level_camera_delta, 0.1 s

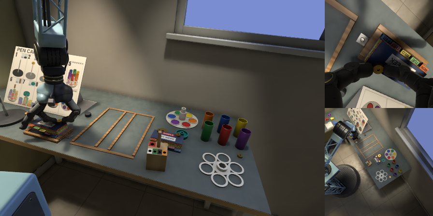R -390 416 574, -9 100 -2, -95 -9 -31, 17, tips 0 -22 158, 30 111 167, 0 18 160, -30 114 166. Camera 1268, 4 48 88, 100 -9 0

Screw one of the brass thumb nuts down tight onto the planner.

R500500501500552500485t500502499i500498501m500497499r500496503
